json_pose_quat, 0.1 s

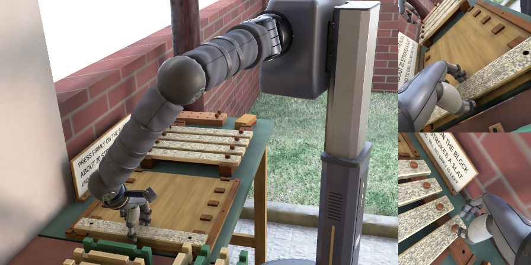R 576 -22 89, 0 0 -100, 71 71 0, 22, tips 15 29 124, 24 65 125, 6 66 125, -10 41 61, -22 40 55. L 262 524 15, 0 0 -100, -28 96 0, 48, tips 15 -14 125, 24 -77 126, 7 -77 126, -10 -40 66, -22 -39 59. Base. Camera -424 1211 691, 52 -76 -39, -83 -55 -5
{"right": {"position": [0.576, -0.022, 0.089], "rotation": [0.001, 0.382, 0.924, 0.002], "gripper": 0.022, "thumb": [0.015, 0.029, 0.124], "index": [0.024, 0.065, 0.125], "middle": [0.006, 0.066, 0.125], "ring": [-0.010, 0.041, 0.061], "little": [-0.022, 0.040, 0.055]}, "left": {"position": [0.262, 0.524, 0.015], "rotation": [0.000, -0.143, 0.990, 0.002], "gripper": 0.048, "thumb": [0.015, -0.014, 0.125], "index": [0.024, -0.077, 0.126], "middle": [0.007, -0.077, 0.126], "ring": [-0.010, -0.040, 0.066], "little": [-0.022, -0.039, 0.059]}, "base": [0.000, 0.000, 0.000]}

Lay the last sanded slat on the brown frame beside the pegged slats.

{"right": {"position": [0.583, -0.016, 0.086], "rotation": [0.002, 0.383, 0.924, 0.002], "thumb": [0.015, 0.028, 0.124], "ring": [-0.010, 0.041, 0.063], "little": [-0.022, 0.040, 0.057]}, "left": {"position": [0.262, 0.525, 0.015], "gripper": 0.032, "thumb": [0.016, -0.026, 0.123], "index": [0.023, -0.071, 0.125], "middle": [0.006, -0.072, 0.124], "ring": [-0.010, -0.040, 0.064], "little": [-0.021, -0.039, 0.058]}}
